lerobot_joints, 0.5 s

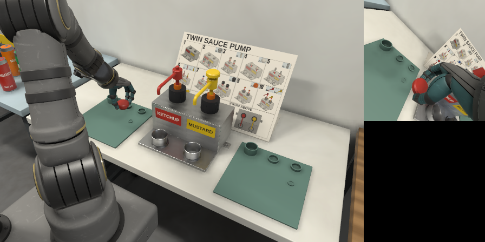R joints -54 15 -17 120 -51 29 89, 434 211 115, 0 0 -100, 99 -14 0, 36, tips 12 14 104, 20 63 105, 5 63 105. Torso joints 533. Base. Camera -136 -322 616, 70 38 -60, 49 -87 2
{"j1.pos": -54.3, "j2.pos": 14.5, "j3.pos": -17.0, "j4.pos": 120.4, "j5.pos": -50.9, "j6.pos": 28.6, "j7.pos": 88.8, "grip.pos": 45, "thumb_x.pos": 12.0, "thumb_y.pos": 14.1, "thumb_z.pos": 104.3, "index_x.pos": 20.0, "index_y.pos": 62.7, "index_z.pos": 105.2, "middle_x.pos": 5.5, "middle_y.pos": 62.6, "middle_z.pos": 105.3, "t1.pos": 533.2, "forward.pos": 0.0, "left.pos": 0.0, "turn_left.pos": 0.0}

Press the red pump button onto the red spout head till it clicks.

{"j1.pos": -38.5, "j2.pos": 3.2, "j3.pos": -16.2, "j4.pos": 112.8, "j5.pos": -22.6, "j6.pos": 31.0, "j7.pos": 37.0, "grip.pos": 27, "thumb_x.pos": 13.2, "thumb_y.pos": 26.9, "thumb_z.pos": 102.4, "index_x.pos": 19.2, "index_y.pos": 56.9, "index_z.pos": 104.3, "middle_x.pos": 5.5, "middle_y.pos": 56.6, "middle_z.pos": 104.0, "t1.pos": 533.2, "forward.pos": 0.0, "left.pos": 0.0, "turn_left.pos": 0.0}
